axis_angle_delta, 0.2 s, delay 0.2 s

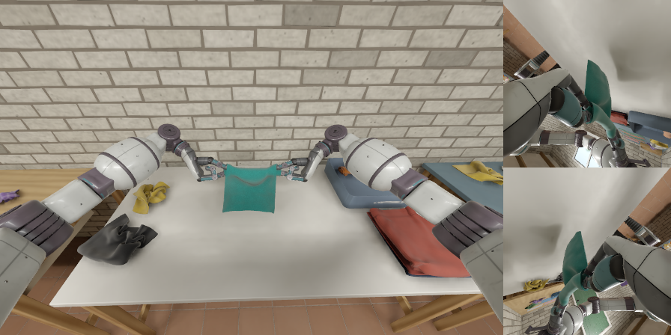R 747 -118 1042, 3 100 -7, -67 -3 -74, 0, tips 17 48 154, 25 67 156, 9 55 81. L 747 111 1042, 2 -100 -7, 67 -4 74, 0, tips 17 -47 153, 25 -66 153, 9 -56 81. Base. Head 0 38. Camera 176 0 1501, 79 0 -62, 0 -100 0

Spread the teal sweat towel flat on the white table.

right position: 0.0 -0.1 -0.1; thumb: 0.5 1.1 -0.3; index: 0.1 -0.9 -0.3; middle: 0.0 0.0 0.0
left position: 0.1 0.0 -0.1; thumb: 0.5 -0.4 -0.1; index: 0.1 0.1 0.0; middle: 0.0 0.0 0.0
base: 0.0 0.0 0.0
